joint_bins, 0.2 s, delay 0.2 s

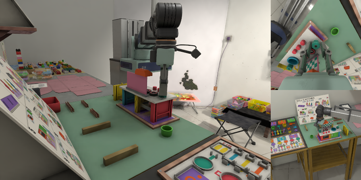R joints 32 96 147 138 0 -95 -78, 682 -390 118, 0 0 -100, 73 -68 0, 31. Torso joints 564. Camera 1064 -766 269, -79 54 -28, 56 83 1

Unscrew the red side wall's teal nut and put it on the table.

128 128 128 128 128 128 213 84 128
